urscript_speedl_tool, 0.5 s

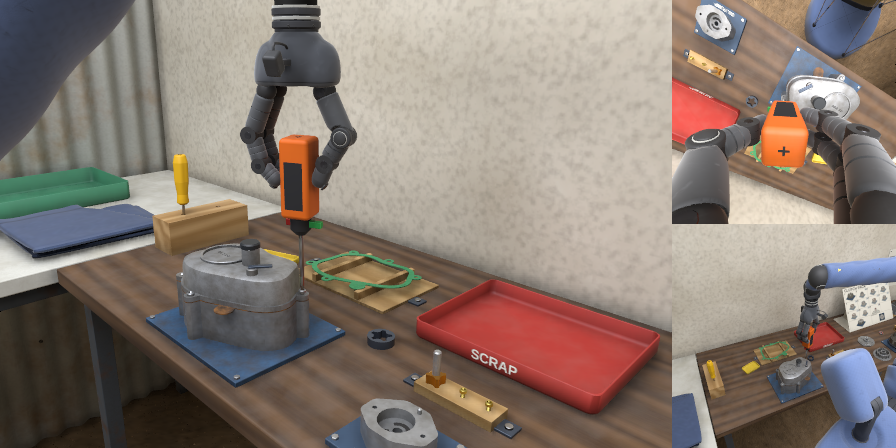R -48 166 735, 0 100 0, -93 0 36, 36, tips 0 -29 176, 15 29 177, -15 29 177. Camera 1238, 0 31 95, 100 0 0

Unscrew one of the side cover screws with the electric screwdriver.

speedl(in_tool([0.000, 0.000, -0.003, 0.00, 0.00, 0.00]), a=5)
rq_move(220)
set_thumb([0.000, 0.000, 0.000])
set_index([0.000, 0.000, 0.000])
set_middle([0.000, 0.000, 0.000])
